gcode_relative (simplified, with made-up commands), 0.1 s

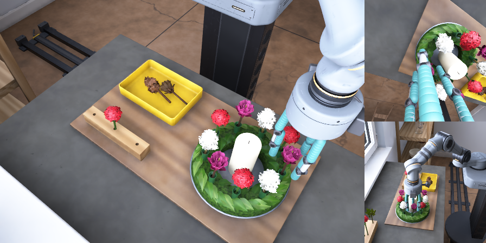R 486 423 139, 0 1 -100, 93 -36 0, 57. Camera 868 420 681, -48 -34 -81, -59 81 1

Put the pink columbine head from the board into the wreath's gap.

G91 G1 X-0.6 Y-1.8 Z19.2 A0.1 B-0.1 C0.5 S80.2
